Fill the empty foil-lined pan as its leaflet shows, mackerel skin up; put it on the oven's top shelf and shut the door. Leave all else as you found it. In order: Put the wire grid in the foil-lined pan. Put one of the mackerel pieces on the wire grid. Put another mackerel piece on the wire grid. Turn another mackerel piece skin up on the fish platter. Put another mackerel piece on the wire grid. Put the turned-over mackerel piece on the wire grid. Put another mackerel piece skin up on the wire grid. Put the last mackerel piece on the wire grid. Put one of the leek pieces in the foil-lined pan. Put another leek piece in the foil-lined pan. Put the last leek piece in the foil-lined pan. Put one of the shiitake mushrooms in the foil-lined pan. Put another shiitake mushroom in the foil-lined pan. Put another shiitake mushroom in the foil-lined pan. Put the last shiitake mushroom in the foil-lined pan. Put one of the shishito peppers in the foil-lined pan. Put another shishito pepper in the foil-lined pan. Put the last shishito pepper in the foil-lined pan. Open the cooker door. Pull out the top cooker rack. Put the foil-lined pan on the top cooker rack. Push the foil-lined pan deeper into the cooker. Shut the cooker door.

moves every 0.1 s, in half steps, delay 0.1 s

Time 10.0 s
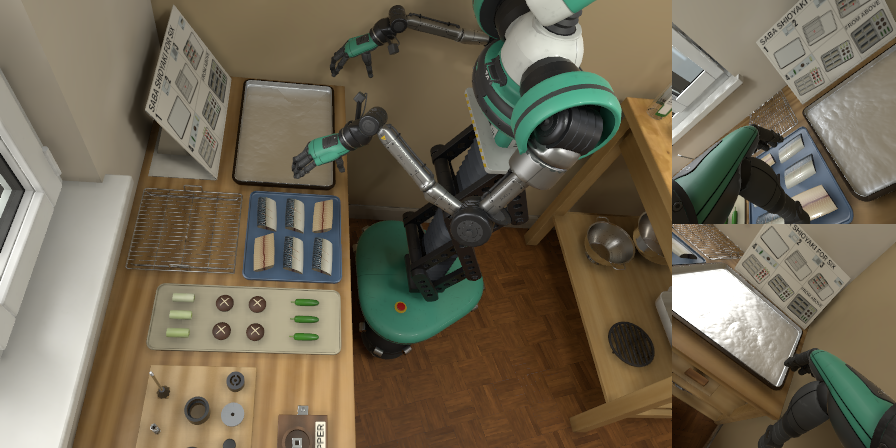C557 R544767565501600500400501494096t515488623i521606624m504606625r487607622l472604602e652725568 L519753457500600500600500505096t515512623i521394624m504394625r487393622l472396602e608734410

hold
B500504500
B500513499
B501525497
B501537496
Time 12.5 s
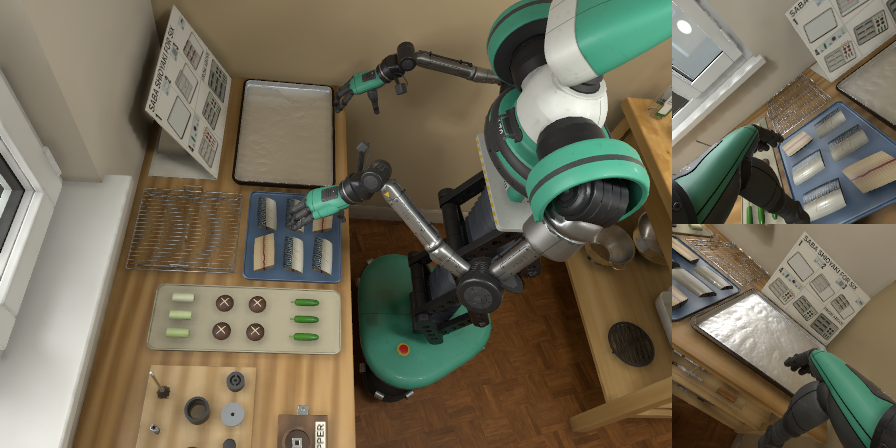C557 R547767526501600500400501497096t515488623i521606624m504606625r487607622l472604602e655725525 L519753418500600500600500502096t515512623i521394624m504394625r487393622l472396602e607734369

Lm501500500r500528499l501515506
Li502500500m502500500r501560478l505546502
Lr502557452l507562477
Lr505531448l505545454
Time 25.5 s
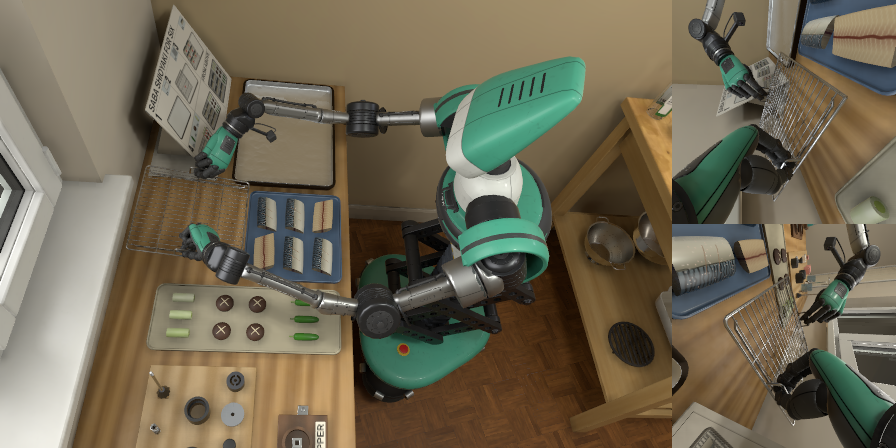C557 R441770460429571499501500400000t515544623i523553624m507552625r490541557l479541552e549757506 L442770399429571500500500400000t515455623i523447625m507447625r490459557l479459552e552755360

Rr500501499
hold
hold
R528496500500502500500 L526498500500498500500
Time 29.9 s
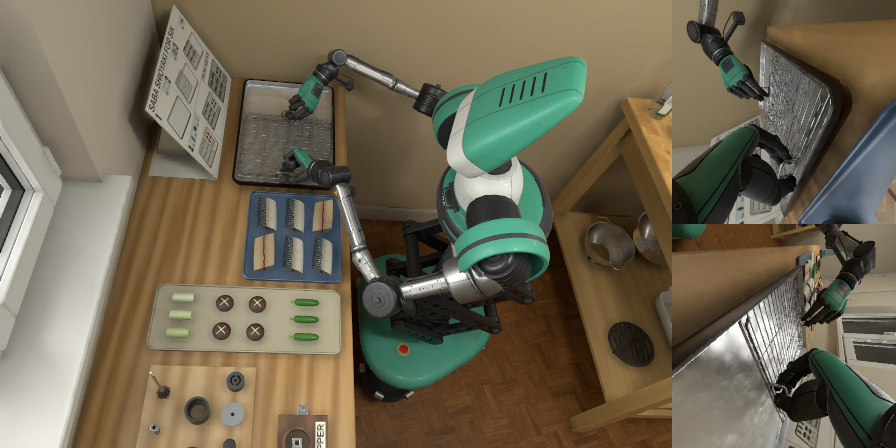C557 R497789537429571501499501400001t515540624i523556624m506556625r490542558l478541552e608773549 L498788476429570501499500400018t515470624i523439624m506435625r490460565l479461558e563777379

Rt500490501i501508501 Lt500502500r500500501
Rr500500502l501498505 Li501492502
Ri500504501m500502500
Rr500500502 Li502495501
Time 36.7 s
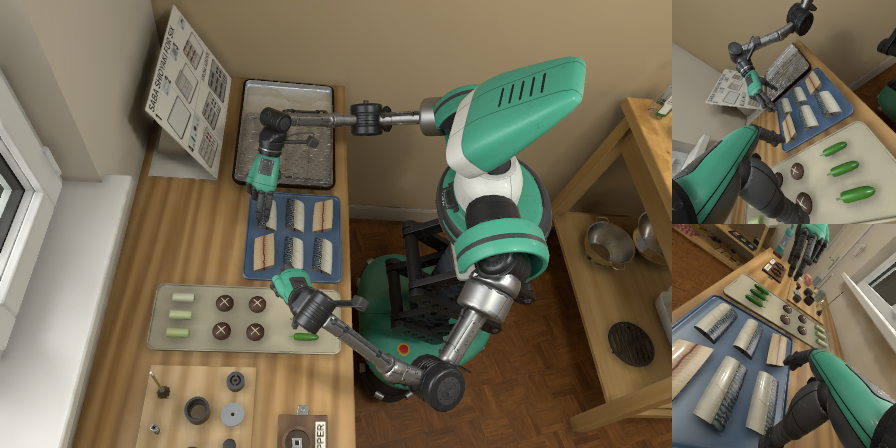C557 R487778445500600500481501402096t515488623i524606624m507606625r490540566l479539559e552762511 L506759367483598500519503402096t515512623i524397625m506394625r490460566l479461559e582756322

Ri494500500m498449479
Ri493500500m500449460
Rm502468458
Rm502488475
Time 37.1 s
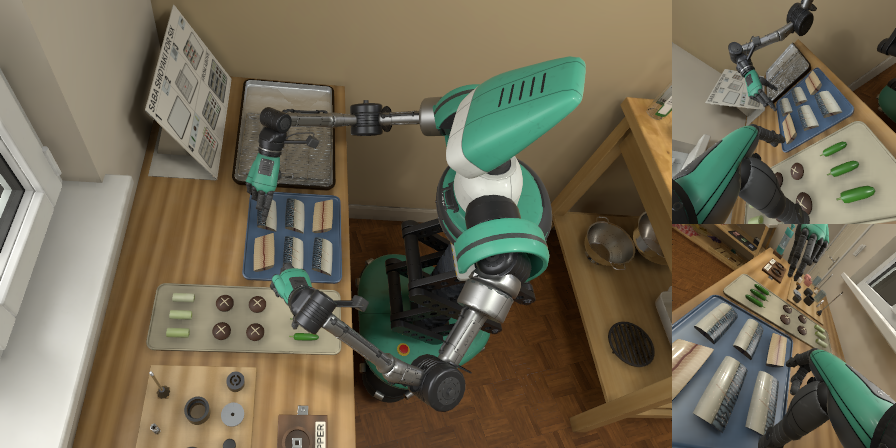C557 R487778445500600500481501402078t515488623i518606624m505555603r490540566l479539559e552762511 L506759367483598500519503402096t515512623i524397625m506394625r490460566l479461559e582756322

Rm501497491
Rm500499494
hold
hold
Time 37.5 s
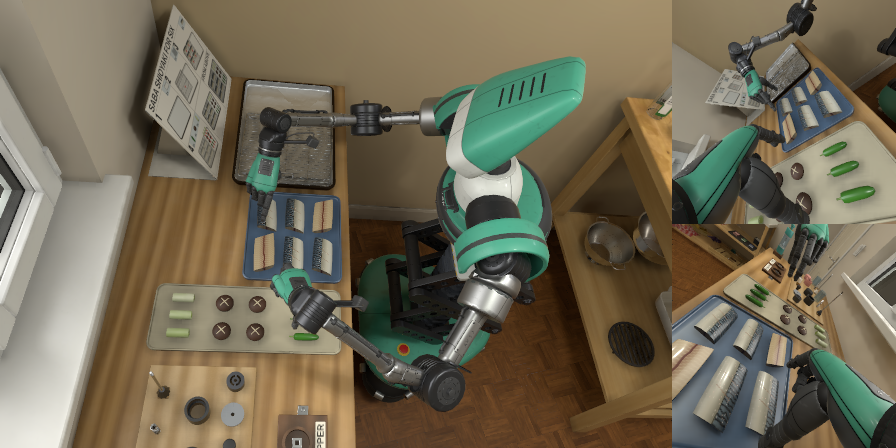C557 R487778445500600500481501402072t515488623i516605624m506544576r490540566l479539559e552762511 L506759367483598500519503402096t515512623i524397625m506394625r490460566l479461559e582756322

hold
R497522497
R493546496499498502500
R494562495500496500500
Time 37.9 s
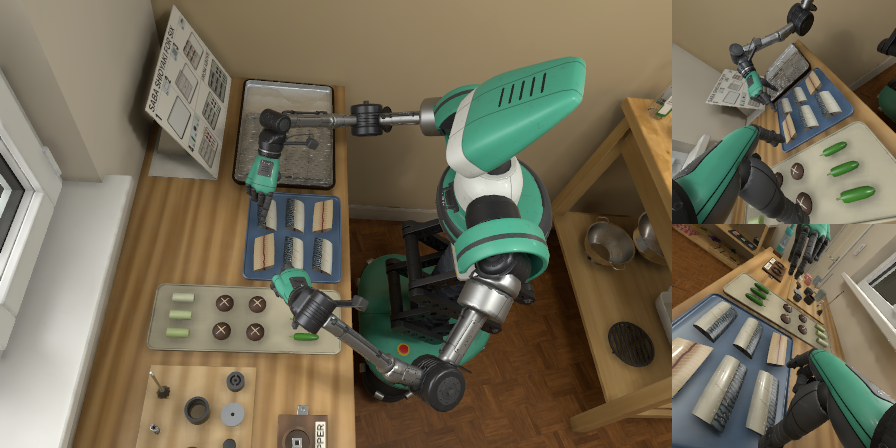C557 R487780445500600500481500402072t515488623i516605624m506544574r490540566l479539559e553762511 L506759367483598500519503402096t515512623i524397625m506394625r490460566l479461559e582756322

R494558498
R498548499
R500534500
R502518501
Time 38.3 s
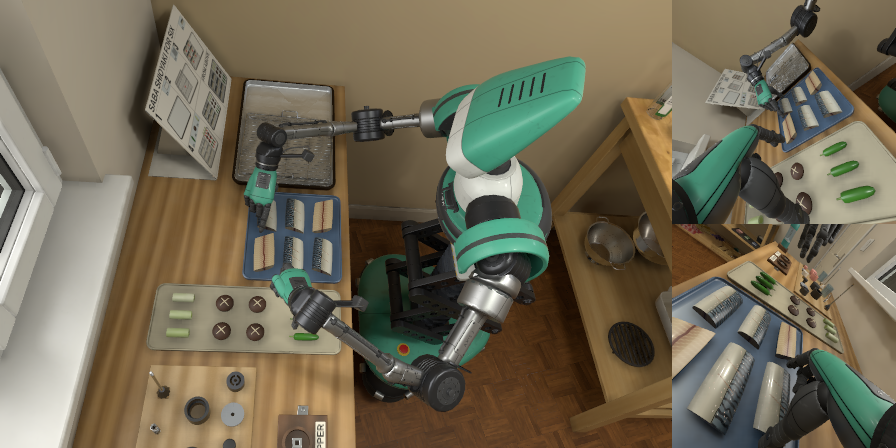C557 R486791444500600500482500402072t515488623i516605624m506544574r490540566l479539559e554766510 L506759367483598500519503402096t515512623i524397625m506394625r490460566l479461559e582756322

R500506500499500502500
R500500500
Rt500507502i499497501
Rt500510502i499492502
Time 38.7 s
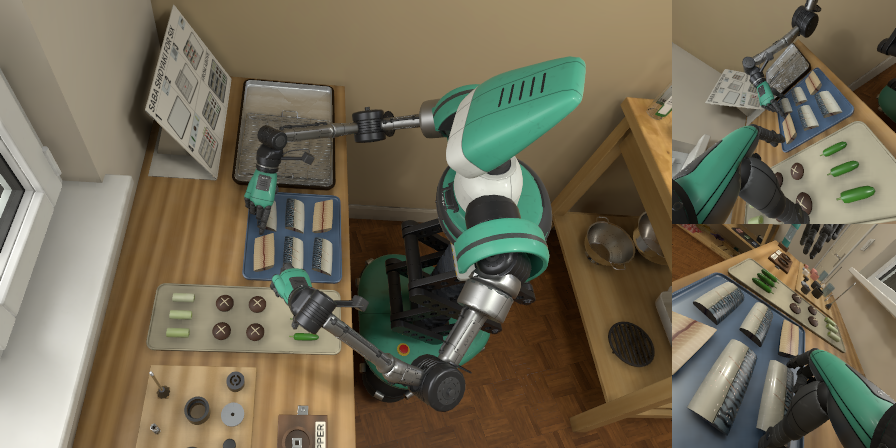C557 R486793444500600500482500402072t515488623i515605624m506544574r490540566l479539559e555767510 L506759367483598500519503402096t515512623i524396625m506394625r490460566l479461559e582756322

Ri500488501
Rt500503500i500494501
Rt500510502i500495502m500500499r500500499l500500499
Rt501518503i500489503m500500497r500500497l500500497
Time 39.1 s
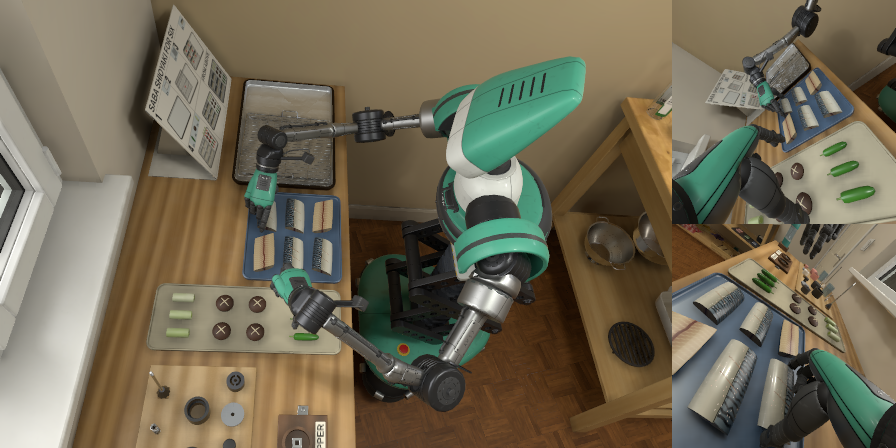C557 R486793444500600500482500402064t515493624i515599625m506544574r490540566l479539559e555767510 L506759367483598500519503402096t515512623i524396625m506394625r490460566l479461559e582756322

R500494500t501522503i501483503l501500497
R500470500t501520502i501482503m500500497r500500497l501501497
R500440503t501520502i501481503m500500497r500500497l501501497
R495418525t500519501m500500497r500500497
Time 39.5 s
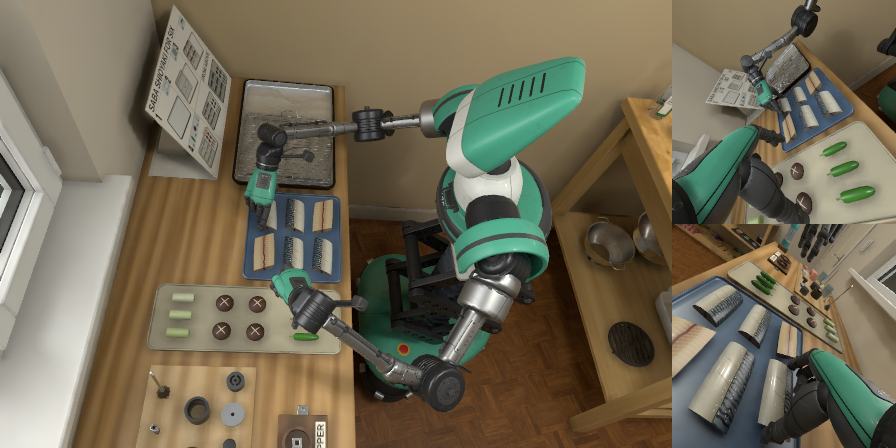C557 R486789444500600500482500402059t515497625i515598626m506544571r490540562l479539556e555766510 L506759367483599500519503402096t515512623i524396625m506394625r490460566l479461559e582756322

R491422552500502500500m500500497r500500497l500500498
R485448584500504500500
R483482603500506500500m500500497r500501497l500501498
R480502613501506498500
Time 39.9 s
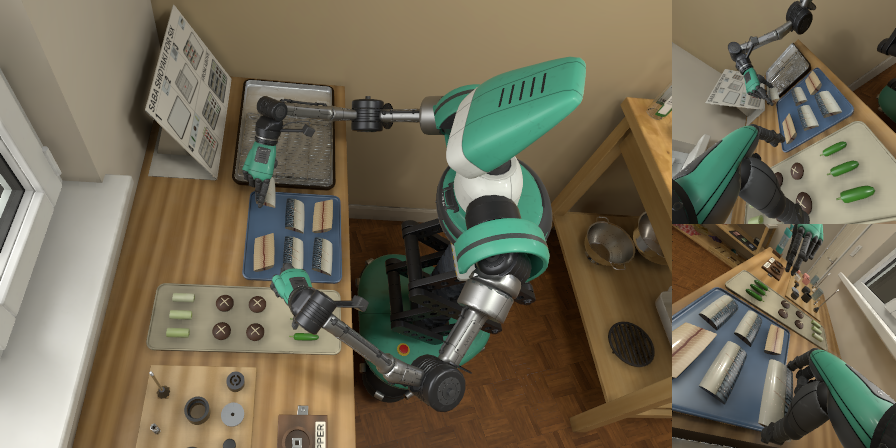C557 R484776456499600500481500402059t514497625i516598626m506544567r491540559l479540553e553761514 L506759367483598500519503402096t515512623i524396625m506394625r490460566l479461559e582756322

R478506614501506498500i500483502m500500497
R478504614t502519501r499501499l500501499
R480504613500504500500t502519502m500501498
R484504595500504500500
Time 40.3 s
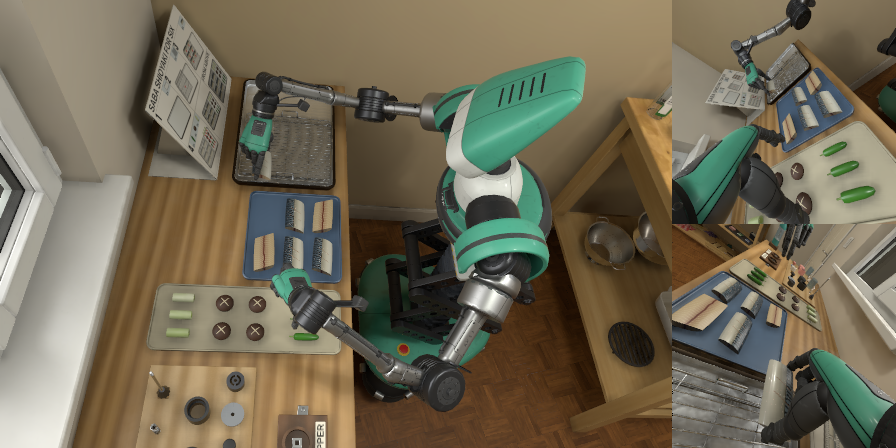C557 R479778479500600500477500403058t515497625i515597626m506544564r490541557l479541552e556759523 L506759367483598500519503402096t515512623i524396625m506394625r490460566l479461559e582756322

R487504572r500501499
R493500540502502501500
hold
hold
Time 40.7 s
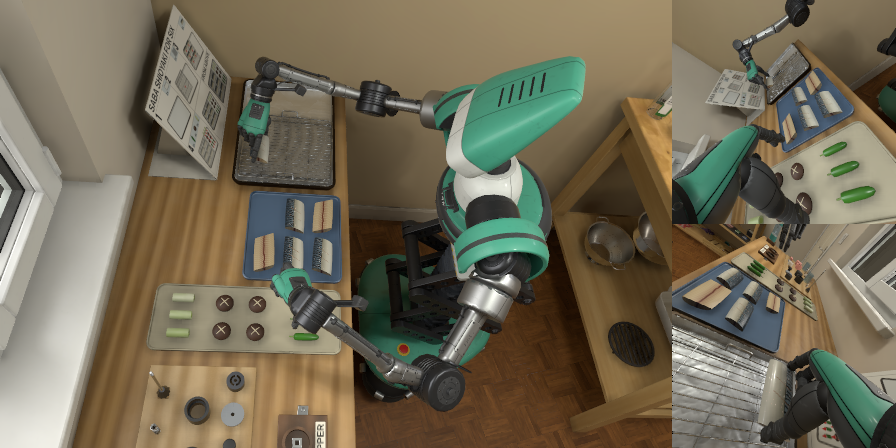C557 R477778492499600500475500403059t515497625i515597626m506545563r490542556l478542551e557756527 L506759367483598500519503402096t515512623i524396625m506394625r490460566l479461559e582756322

hold
hold
hold
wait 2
R500522500
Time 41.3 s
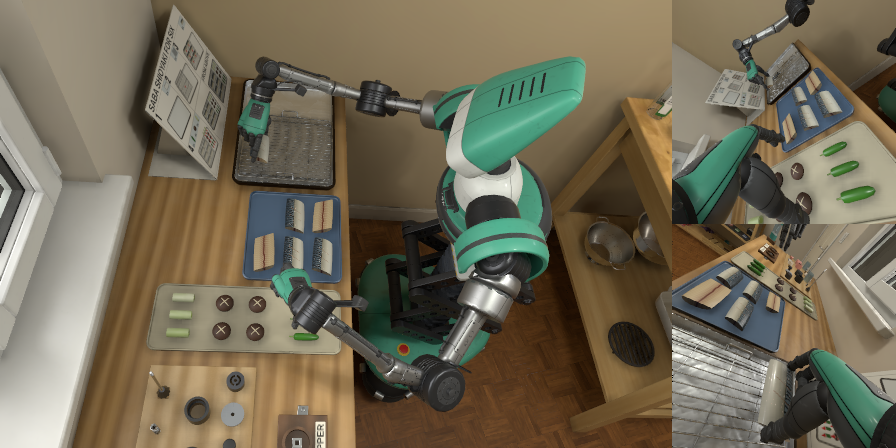C557 R477778492499600500475500403059t516497625i515597626m506545563r490542556l478542551e557756527 L506759367483598500519503402096t515512623i524396625m506394625r490460566l479461559e582756322

R500542500500500497500
R502548501t500519501r500501500
R500534500
R500528500
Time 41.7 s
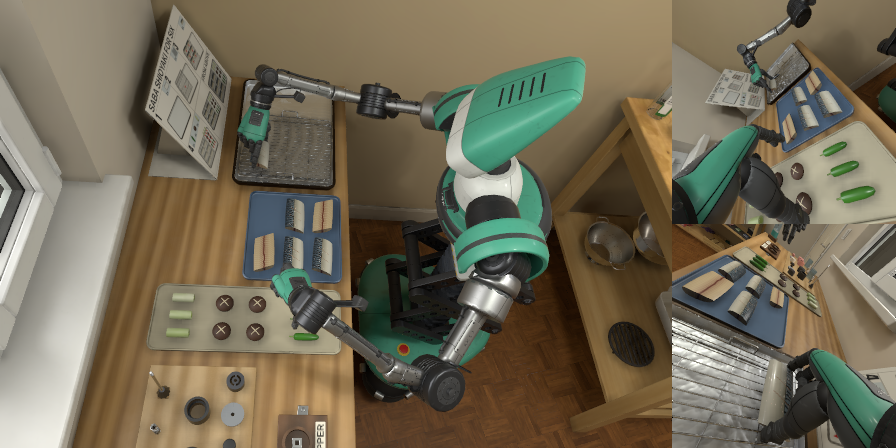C557 R477786492501600500475500403059t515497625i515597626m506545563r490543556l478542551e558759527 L506759367483598500519503402096t515512623i524396625m506394625r490460566l479461559e582756322

R500526500t500514501i500488502
R500516500498500496500t500505501i500496501
R499506502498500490500t500499500i500501500
R499500502497500487500t500499500
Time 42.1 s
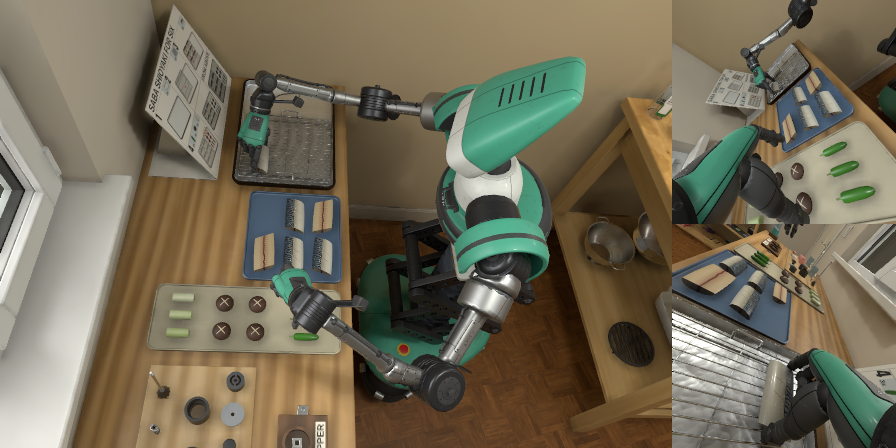C557 R477790492502600499475500403061t515496625i515598626m506545563r490543556l478542551e559760526 L506759367483598500519503402096t515512623i524396625m506394625r490460566l479461559e582756322

R499498502497500487500t500499500i501500500
R498498499497500487500t500499500i501500500
R497498500497500487500t501495499i500503499m500499502r500499501l500499501
R497498500497500487500t500494499i499505499m500499505r500500503l500499504
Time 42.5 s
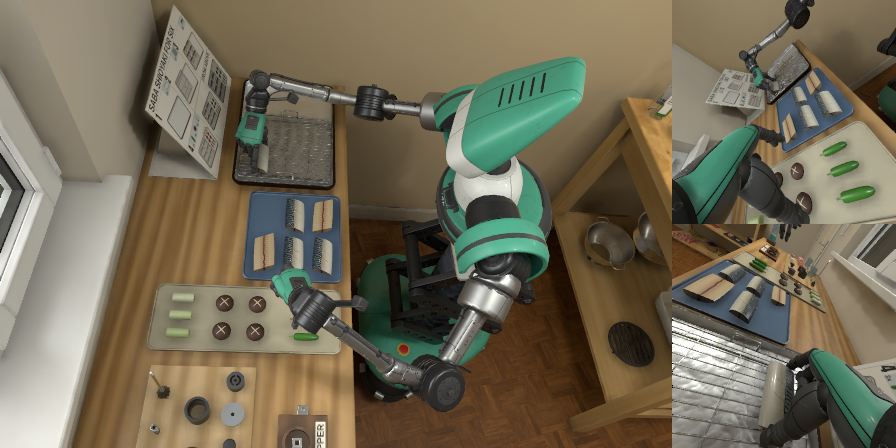C557 R477790492512599497475500403065t515493624i516601625m506545563r490543556l478541551e555757523 L506759367483598500519503402096t515512623i524396625m506394625r490460566l479461559e582756322

R500494500498500490500t500495499m500498507r500498505l500499503
R500474500498500493500m500499507r500499503l501499505
R504452495500500497500m500500506r500497504
R515436476500500503500r500498504l500499504
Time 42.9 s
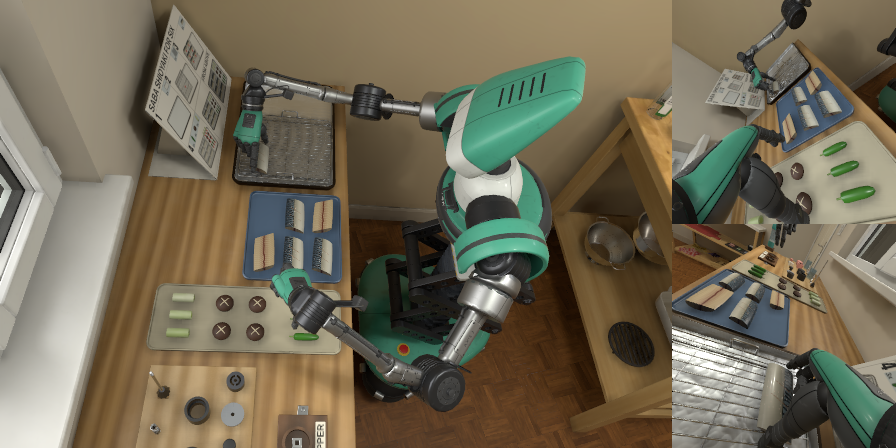C557 R477787492518598495475500403071t515487623i515604624m506543571r490541561l479540556e552754520 L506759367483598500519503402096t515512623i524396625m506394625r490460566l479461559e582756322

R531440453502500507500l500500502
R543464432502500507500m500500501r500500502l500500502e523530519
R551486420502500507500t500501500
R556500414501500508500r500501501
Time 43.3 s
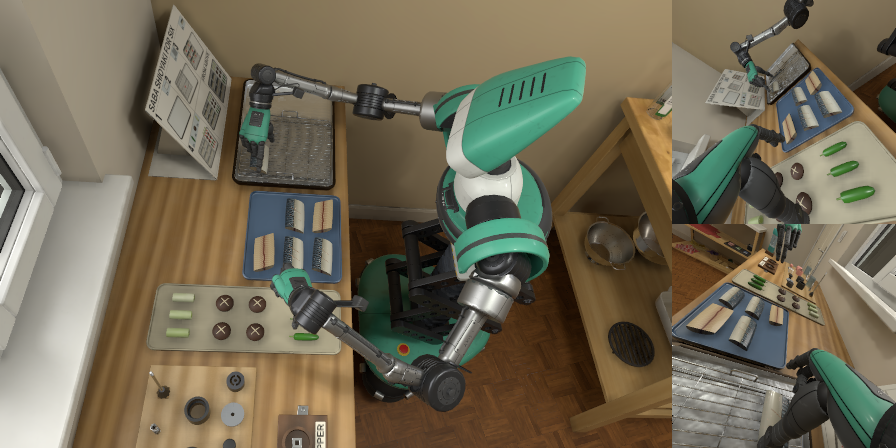C557 R483777482514599497475501403072t515487623i515604624m506543574r490539565l479539559e555756523 L506759367483598500519503402096t515512623i524396625m506394625r490460566l479461559e582756322

R557500412501500508500
R556500414501500508500
R554500412501498508500
R554500412501498508500
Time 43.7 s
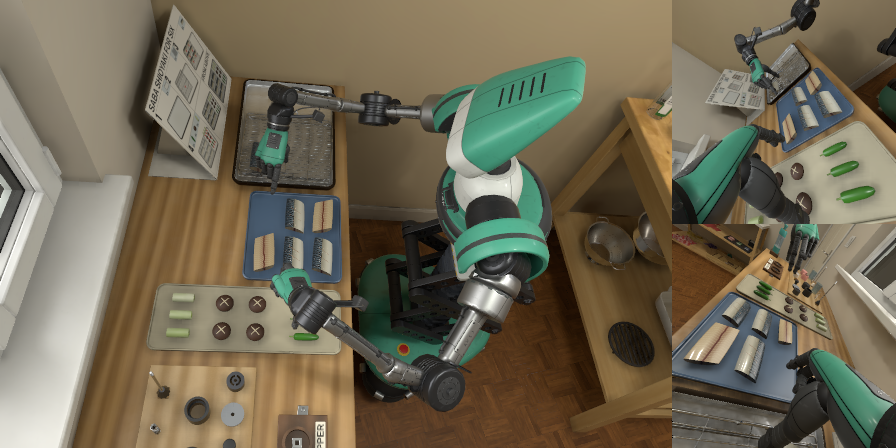C557 R493777466508600499475501403071t515488623i515604624m506543574r490540566l479539560e560764524 L506759367483599500519503402096t515512623i524396625m506394625r490460566l479461559e582756322

R554500415501500508500
R546500429501500508500
R535500448501500506500
R517500473
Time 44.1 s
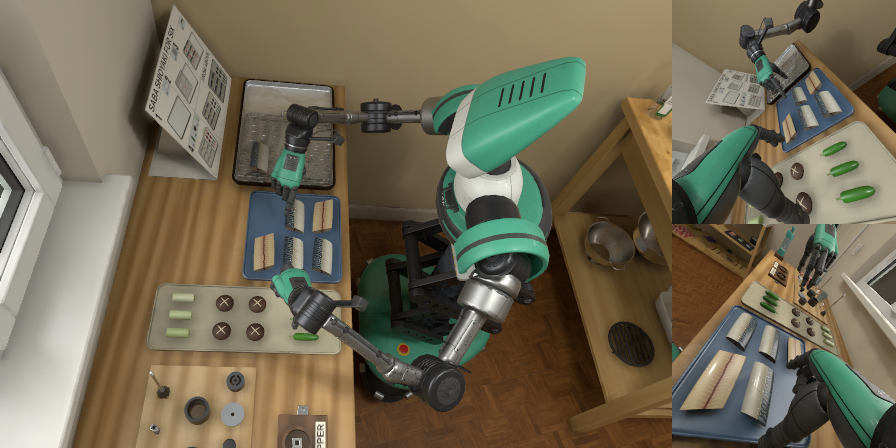C557 R504778448501600500476500403071t515488623i515604624m506543574r490540566l479539560e561768521 L506759367483598500519503402096t515512623i524396625m506394625r490460566l479461559e582756322

hold
R500500500
hold
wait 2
R500504500
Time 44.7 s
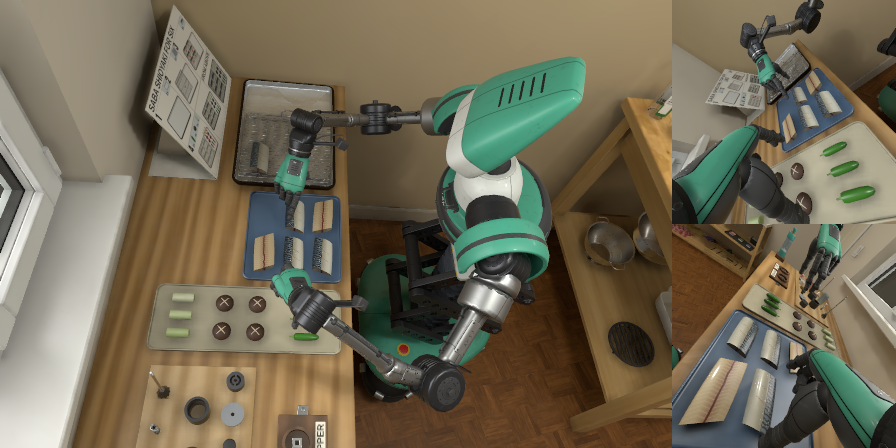C557 R505778446501600500476500403071t515488623i515604624m506543574r490540566l479539560e561769520 L506759367483598500519503402096t515512623i524396625m506394625r490460566l479461559e582756322

R501522496502498501500
R502544491502496501500
R502558491
R502558494499498502500
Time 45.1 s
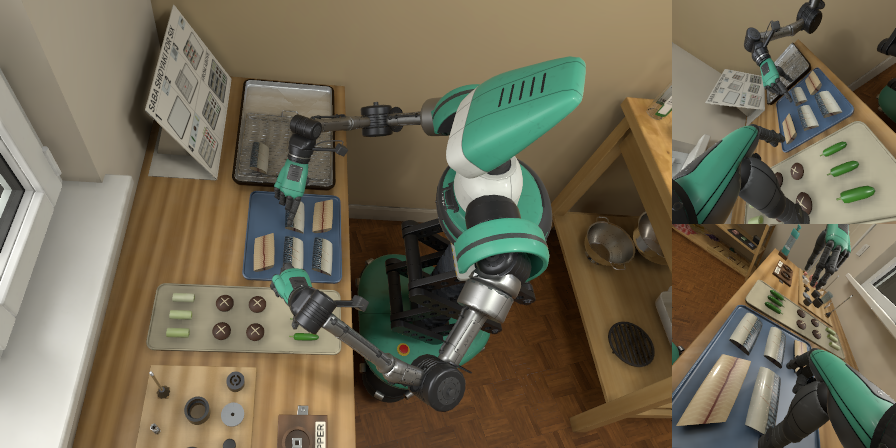C557 R505784445500600501477501403071t515488623i515604624m506543574r490540566l479539560e562771520 L506759367483598500519503402096t515512623i524396625m506394625r490460566l479461559e582756322

R501548498
R500534500
R500518500
hold
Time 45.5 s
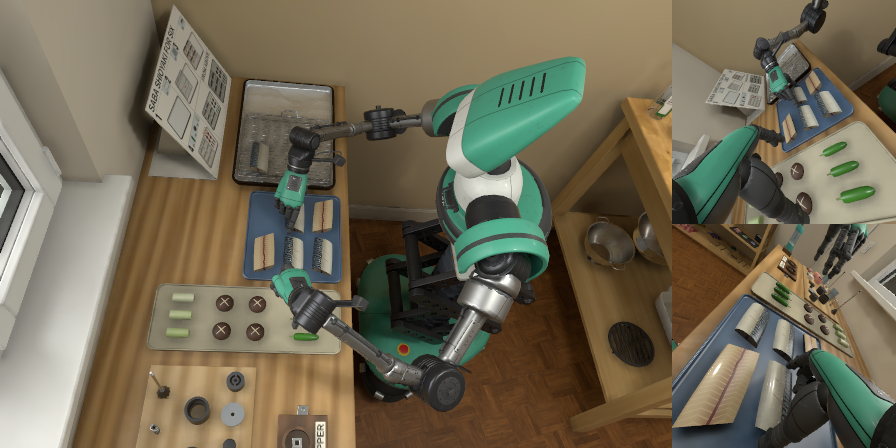C557 R505792445500600500478500402071t515488623i515604624m506543574r490540566l479539560e566774520 L506759367483598500519503402096t515512623i524396625m506394625r490460566l479461559e582756322

hold
Rt500508502i500497501
Rt500511502i500492501
Rt500507501i500489501
Rt500507501i500496501l500500499
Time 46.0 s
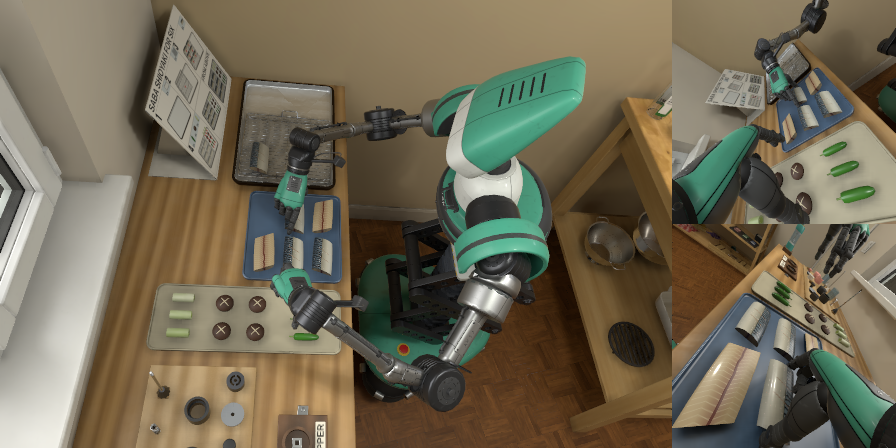C557 R505793444499600500478500402064t515493624i515601625m506543574r490540566l479539560e566775520 L506759367483598500519503402096t515512623i524396625m506394625r490460566l479461559e582756322

Rt500514503i500492503m500500497r500500498l500500497
Rt500522503i500484504r500500497l501500497
R500494500i500481503m500500497
R500470500i501480503m500500497r500500497l501501498
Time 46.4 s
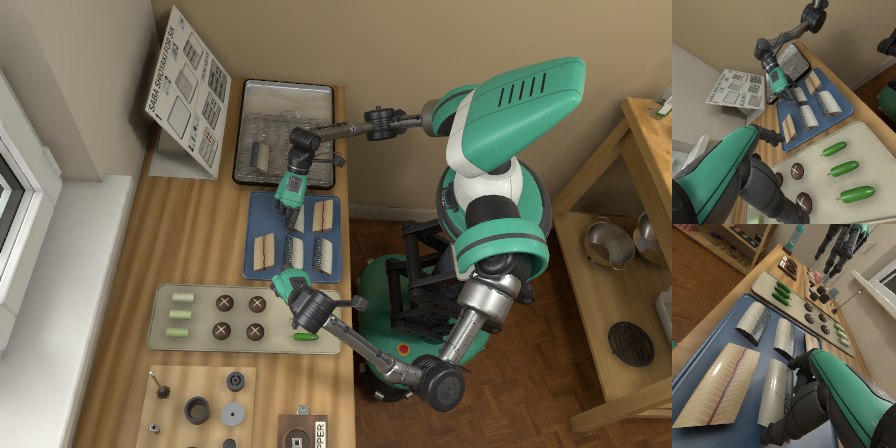C557 R505793445499600500478500402061t515496625i515600626m506543572r490540564l479539557e566775520 L506759367483598500519503402096t515512623i524396625m506394625r490460566l479461559e582756322

R499442504t501519501m500500497r500500497l500500498
R492420522t501520501i501483502m500500497l500500498
R485420547i500484502m500500497r500500497l500500498 L500500503
R473446576 L493506521500502497500
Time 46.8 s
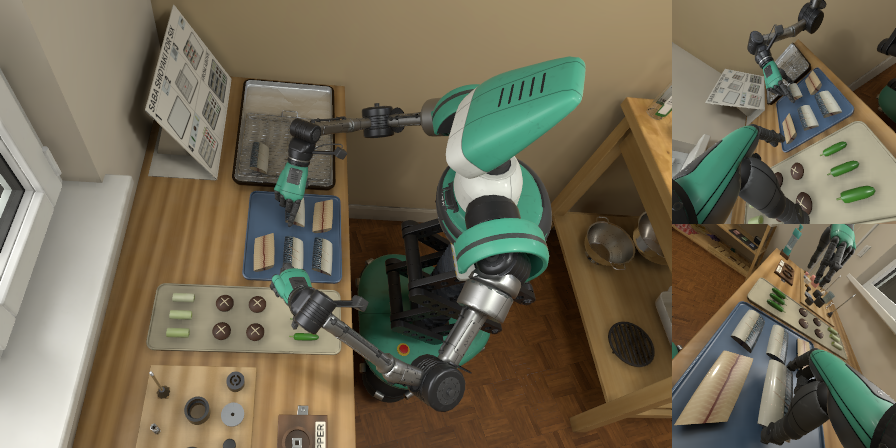C557 R505785445499600500478500402059t515497625i516597626m506543569r491540561l479540555e563771520 L506759367483598500519503402096t515512623i524396625m506394625r490460566l479461559e582756322

R465480599m500500497r500501497l500501498 L487514541499502494500
R461500607 L479522566499502492500
R459502609501502498500 L473528584499500492500
R459502609m500501498r499501499l500501499 L471534592499500492500
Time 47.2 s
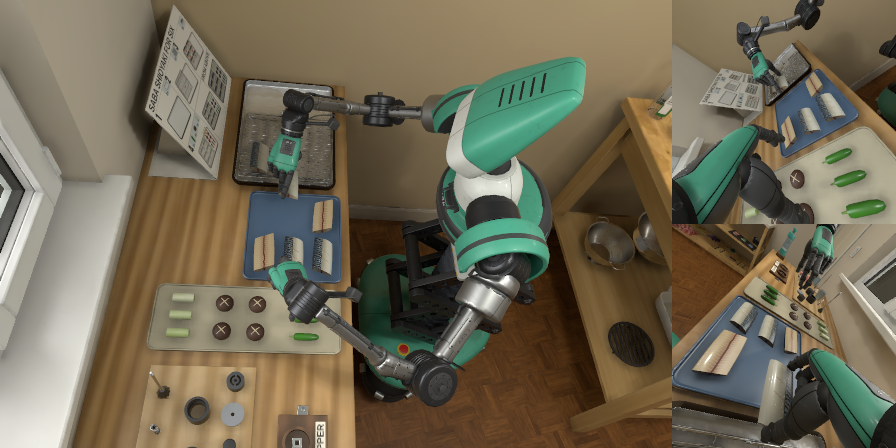C557 R498777464499600500478499402058t515498625i515597626m506544565r491541557l479541552e564766527 L503762374486599500518502402096t515512623i524396625m506394625r490460566l479461559e578758326

R461502610 L471534592501502493500
R462502609 L471532592501502493500
R462502609r500502499l500500499 L471532592500502490500
R461502607500502500500 L471534592500502490500
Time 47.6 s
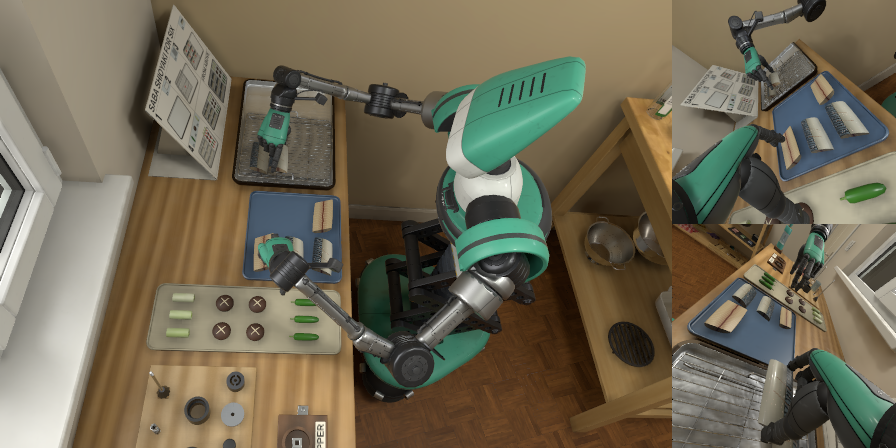C557 R490777486500600500477500403058t515498625i515597626m506545563r490541557l478542552e565762533 L497769393492600500517501401096t515512623i524396625m506394625r490460566l479461559e568760337

R461502607 L470532590501502493500
R461502607502502501500 L476526573499500494500
R464502603 L483520556501500496500
R470502584 L491510529
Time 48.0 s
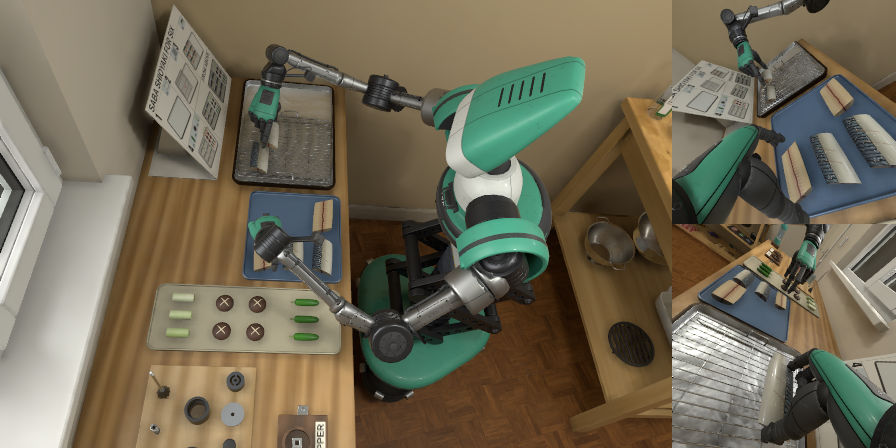C557 R482778508500600499476499403058t515498625i515597626m506545563r490543556l478542551e563756535 L492775410499600499516499401096t515512623i524396625m506394625r490460566l479461559e559760349

R478500562
R487500531
R497498510 L501500498
hold
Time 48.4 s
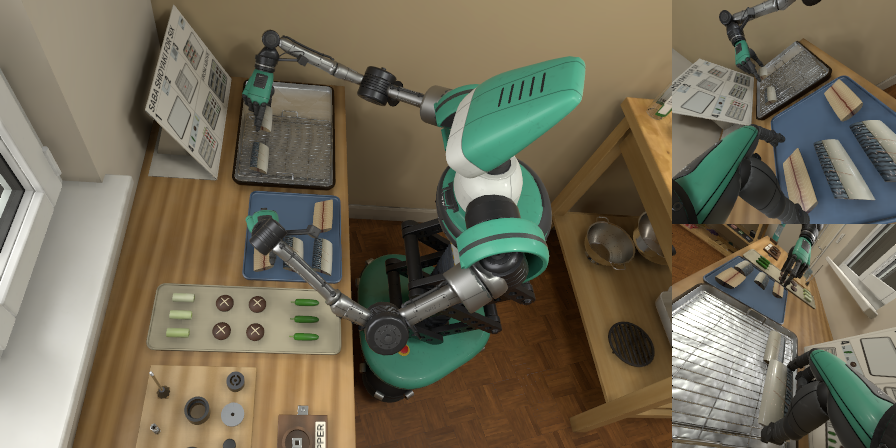C557 R477778522500600499476499403058t515498625i515597626m506545563r490543556l478542551e559749533 L491777414500600500516500401096t515512623i524396625m506394625r490460566l479461559e558761352

hold
hold
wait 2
Li499498499m500502500
Li497498499m499519498
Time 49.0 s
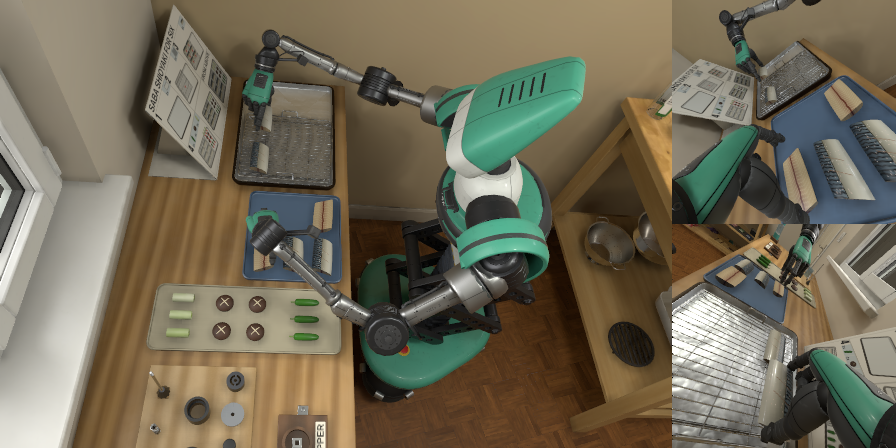C557 R477778522500600500476500403058t515498625i515597626m506545563r490543556l478542551e559749533 L491777414500600500516500401096t515512623i524396625m506394625r490460566l479461559e558761352

Li494498499m498547484
Li493497499m499555460
Lm501538455
Lm501514469
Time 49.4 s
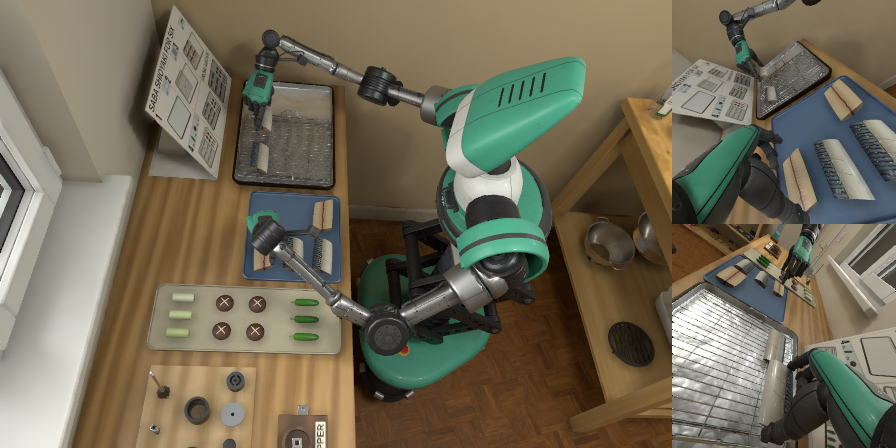C557 R477778522500600500476500403058t515498625i515597626m506545563r490543556l478542551e559749533 L491777414500600500516500401074t515512623i517395624m505450596r490460566l479461559e558761352

hold
Lm500500496
hold
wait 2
R500520500500502500500 L502522504
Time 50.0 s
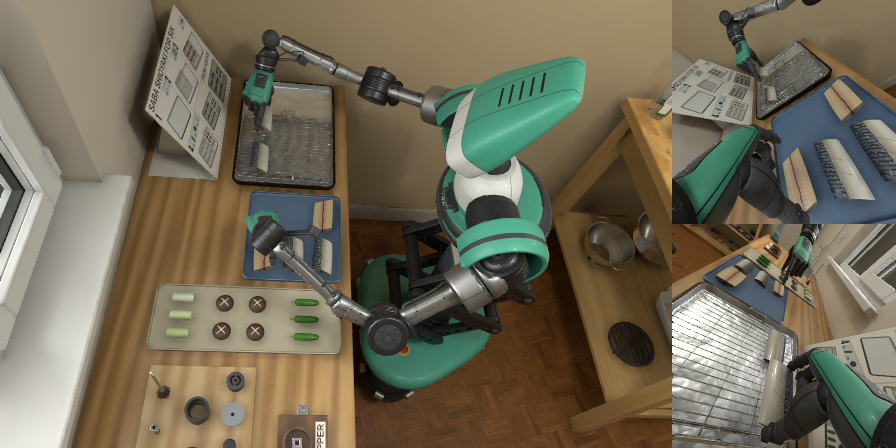C557 R477778522500600500476500403058t515498625i515597626m506545563r490543556l478542551e559749533 L491777414500600500516500401072t515512623i516394624m506456575r490460566l479461559e558761352

R500540500 L502546507498498499500
R500546500 L502562507
R500534500 L499558504
R500528500500500500500 L502548501
